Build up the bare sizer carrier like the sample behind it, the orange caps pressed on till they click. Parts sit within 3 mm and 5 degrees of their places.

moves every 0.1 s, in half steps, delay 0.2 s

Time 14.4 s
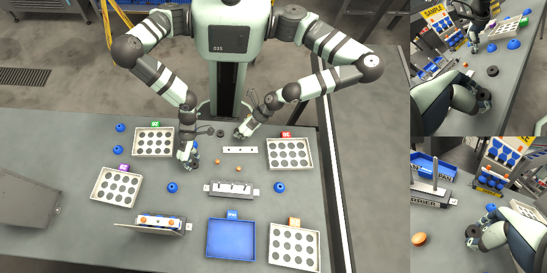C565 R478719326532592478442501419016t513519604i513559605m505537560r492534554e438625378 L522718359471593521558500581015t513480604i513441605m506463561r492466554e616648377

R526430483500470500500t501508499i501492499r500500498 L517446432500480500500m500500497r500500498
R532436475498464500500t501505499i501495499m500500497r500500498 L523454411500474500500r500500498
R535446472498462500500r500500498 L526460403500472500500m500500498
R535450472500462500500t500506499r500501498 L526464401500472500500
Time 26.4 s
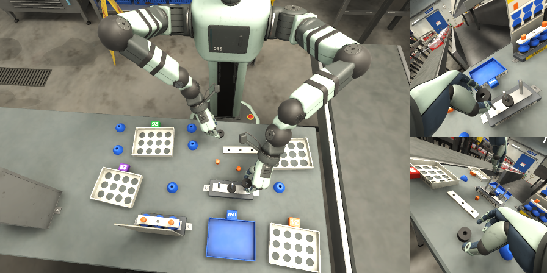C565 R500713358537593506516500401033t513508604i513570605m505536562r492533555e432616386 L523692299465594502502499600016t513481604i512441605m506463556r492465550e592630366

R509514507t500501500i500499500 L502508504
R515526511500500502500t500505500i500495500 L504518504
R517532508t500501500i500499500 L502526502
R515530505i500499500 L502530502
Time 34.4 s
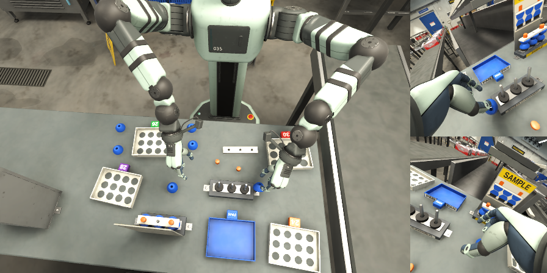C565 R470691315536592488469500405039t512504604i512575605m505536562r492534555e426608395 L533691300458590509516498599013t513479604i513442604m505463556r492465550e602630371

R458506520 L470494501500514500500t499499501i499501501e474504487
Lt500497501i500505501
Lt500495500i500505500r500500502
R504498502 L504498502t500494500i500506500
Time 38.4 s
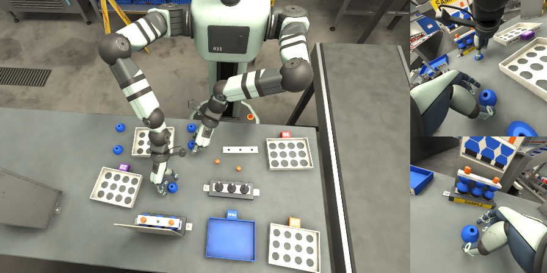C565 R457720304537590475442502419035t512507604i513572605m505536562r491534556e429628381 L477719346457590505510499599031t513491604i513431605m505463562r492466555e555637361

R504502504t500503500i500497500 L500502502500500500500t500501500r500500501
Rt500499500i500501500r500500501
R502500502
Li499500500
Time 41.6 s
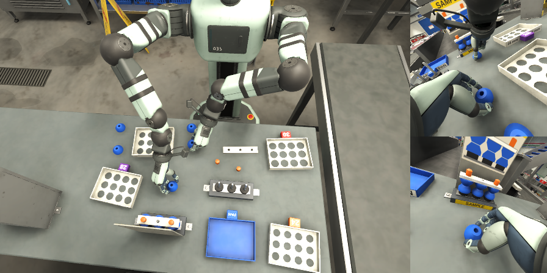C565 R458718304536590474441500419023t513514604i513562605m506537556r492535550e430627381 L476717346457590504509500600023t513486604i513438605m505463554r492466549e554636361

hold
Lm500500499r500499499
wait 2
L504482502
R502496502 L510464495500502500500
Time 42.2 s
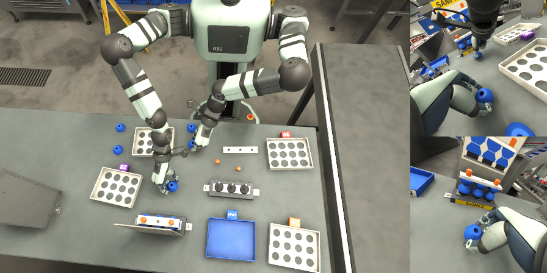C565 R458718304536590474441500419023t513514604i513562605m506537556r492535550e430627381 L477717346457590504509500600023t513486604i513438605m505462553r492464548e554636361

R504482502 L530452475500508500500e558480498
R510464501500498500500 L550446457500516500500e592480499
R536446500500490500500 L565444443500520502500
R562434498500482502500 L570446439500520500500
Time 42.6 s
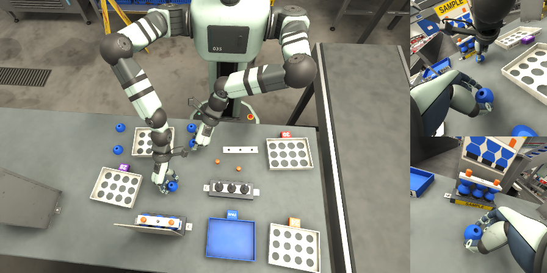C565 R458714304536590474442501419023t513514604i513562605m506537556r492535550e430624382 L482708341458590507515500599023t513486604i513438605m505462553r492464548e565631362

R578428498500478502500 L570448439500520500500
R582430498502478502500 L566448439500520500500
R582432496502476502500 L566448437502520500500
R584434495500476500500 L568450437502522500500
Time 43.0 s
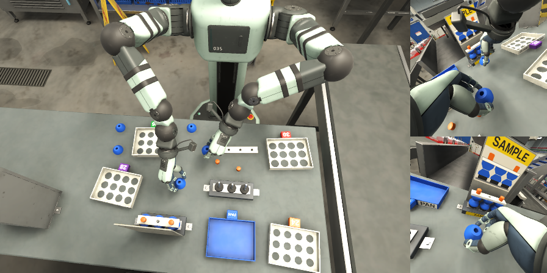C565 R471702303538590479452500412023t513514604i513562605m506537556r492535550e436616384 L495698329459590512528500596023t513486604i513438605m505462553r492464548e585627365

R590444497500476500500 L570456435500522500500
R592462497502476500500 L570468435500522500500
R584494495502476500500 L571486432500522500500
R564520497500480500500 L571504432500520500500
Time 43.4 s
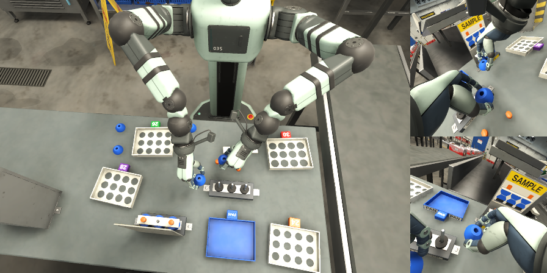C565 R492689302541590488470501404023t513514604i513562605m506537556r492535550e445612383 L511688313462590520545499590023t513486604i513438605m505462553r492464548e594626369

R536524500500486500500 L564516439500518498500t502491499i500509499
R510514501 L553520450500516498500t502490499i500510498
R498506502 L533512470500510498500t502489499i501511498r500499499
L515504488500504500500t500488498i501512497
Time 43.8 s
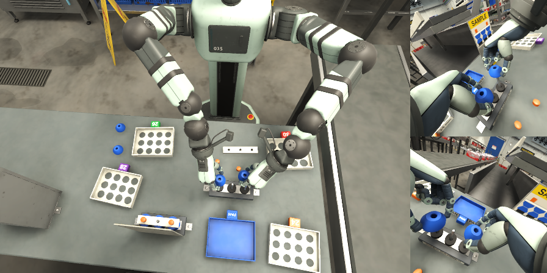C565 R502693301542591493481502402023t513514604i513562605m506537556r492535550e450615380 L526690300465590525556499583023t514485605i512438605m505462553r492464548e594630367

L504500500
R498498504
Li502511498
hold
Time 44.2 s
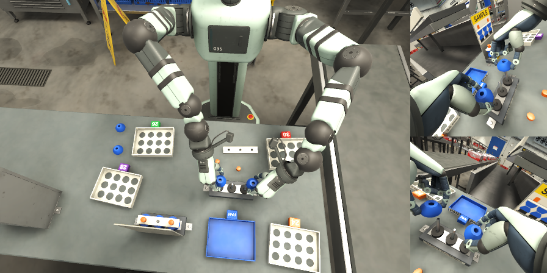C565 R501693302542591493481501402023t513514604i513562605m506537556r492535550e450615380 L528691298465590526558499581022t514486605i512439605m505462553r492463547e593631367

hold
hold
R496498504 L496498504
L494496505
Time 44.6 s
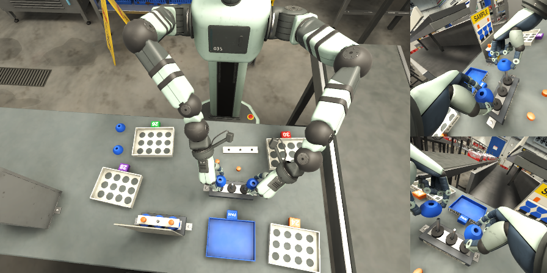C565 R501693301542591493481502402023t513514604i513562605m506537556r492535550e450615380 L528691298465590526558499582022t514485605i513438605m505462553r492463547e593631367

R496496502 L494496505500502500500
L498498502
R498498502 L500500502
hold
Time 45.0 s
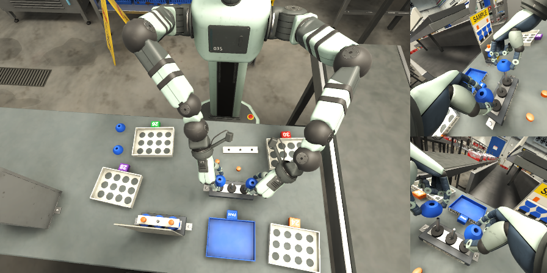C565 R501693302542591493481502402023t513514604i513562605m506537556r492535550e450615380 L527691298466590526558499581022t514485605i513438605m505462553r492463547e593631366

R498504504
R496514502
R494526501
R496534500
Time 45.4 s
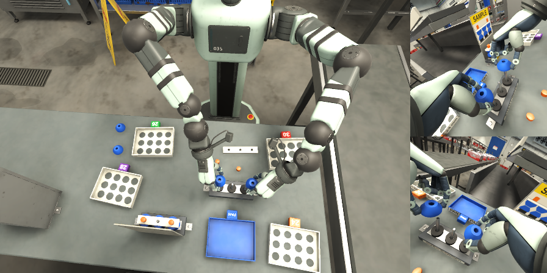C565 R501694302542591493481502402023t513514604i513562605m506537556r492535550e449616380 L527691298466590526559499581022t514485605i513438605m505462553r492463547e593631366

R498544502
R498554504
R498554502
R498542502 Lt499488498
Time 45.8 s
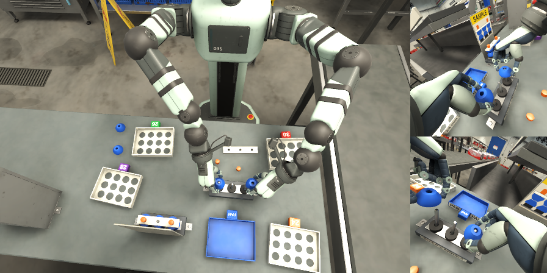C565 R500705302542591493481502402023t514514604i513562605m506537556r492535550e450621377 L527691298466590526558499581022t514485605i513438605m505462553r492463547e593631366

R498526502
R498514504
hold
hold
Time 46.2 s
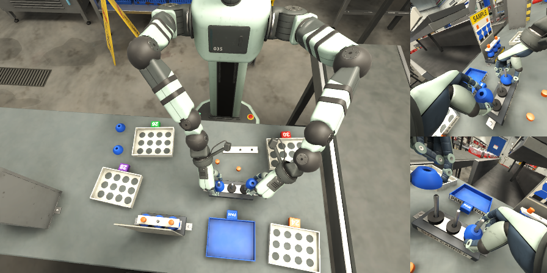C565 R500711302542591493481502402023t514514604i513562605m506537556r492535550e450625375 L527691298466590526559499581022t513485605i513438605m505462553r492463547e593631366

R498498502
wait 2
Rt500502500i500498500
R498500502t500499500i500499500
Ri500501500
Rt500499500
Rt500499500i500501500
Rt500499500i500502500
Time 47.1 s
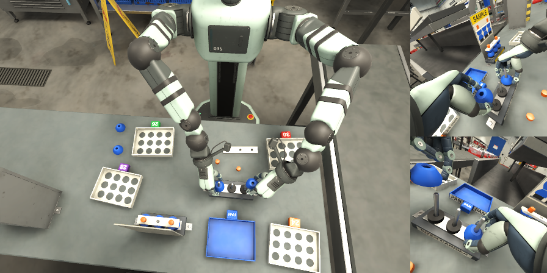C565 R500711301542591493481502402025t514513604i513563605m506537556r492535550e450625375 L527691298466590526558499581022t513485605i513438605m505462553r492463547e593631366

R500488502t500495500i500505500 L492496503
R500470502t500492500i500509500m500500503r500499503 L480496504
R498442502t499493500i500509500m500500504r500499504 L461492508
R498414504m500500505r500499504 L437490511
R481408512t499498500 L431496511498500498500
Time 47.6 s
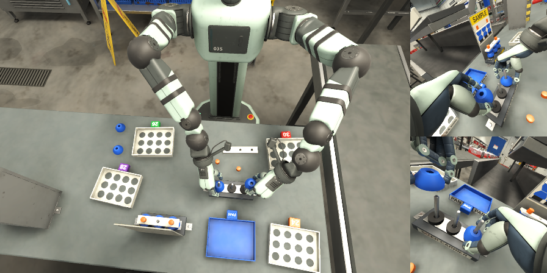C565 R500707301542591493481502402034t514507604i513570605m506537558r492534552e450622377 L525691298466590526558499581022t513485605i513438605m505462553r492463547e591631366

R450428525500504500500 L447514509
R419458534500510502500r500500501 L467522507
R404482540498512500500m500499501 L486516503
R398496545498512500500 L496508502
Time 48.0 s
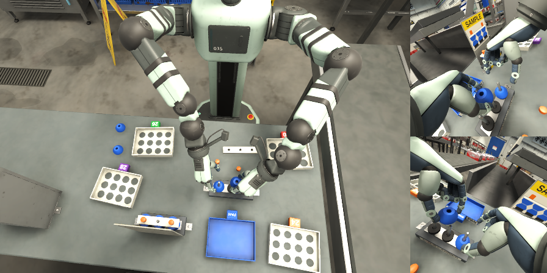C565 R494691305541591492478501402039t513504604i513574605m506537561r492533555e443611385 L513692300466591526558499581022t513485605i513438605m505462553r492463547e584632364

R394502547500512500500
R396504547500512500500
R396508547500510500500
R408510542500510502500
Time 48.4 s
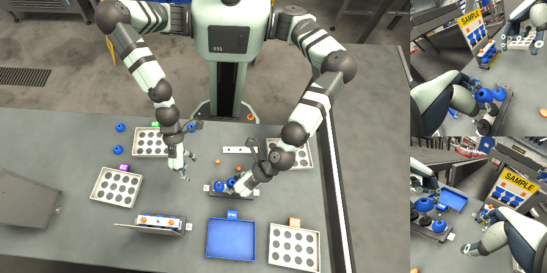C565 R469690315540591487469500405039t512504604i513574605m506536562r492533555e427608395 L512694300466591525558499581022t513485605i513438605m505462553r492463547e584632363

R425510534500508502500
R454506523500506500500 L502498502
R481502510
hold
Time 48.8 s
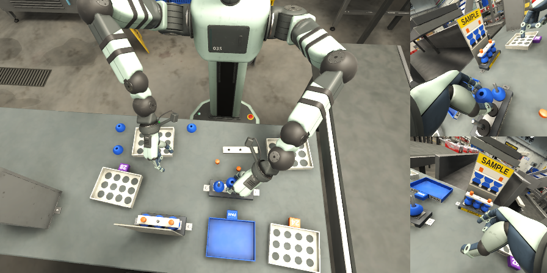C565 R454693321539591485464500407039t512504604i513574605m506536562r492533555e416609404 L511694300466591525558499581022t513485605i513438605m505462553r492463547e584632363

hold
hold
L502504504
L503512506
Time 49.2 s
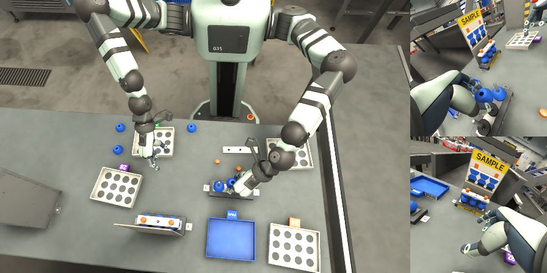C565 R453693321539591485463500407039t512504604i513574605m506536562r492533555e415609404 L512694300466591525558499581022t513485605i513438605m505462553r492463547e584632363

L505522506
L504530504
L502538502
L502550502
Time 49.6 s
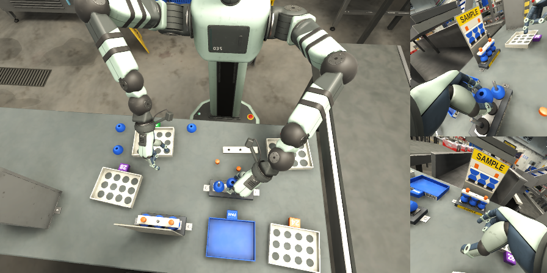C565 R453693322539591485463500407039t512504604i513574605m506536562r492533555e415609404 L512698300466591525558499581022t513485605i513438605m505462553r492463547e584634363

L502548504
L502538504
L500522502
L500512502
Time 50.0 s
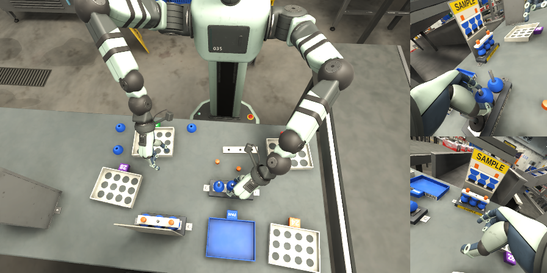C565 R453693321539591485463500407039t512504604i513574605m506536562r492533555e415609404 L512707300466591525558499581022t513485605i513438605m505462553r492463547e584640362

hold
hold
hold
L502500504t500494499i500506499
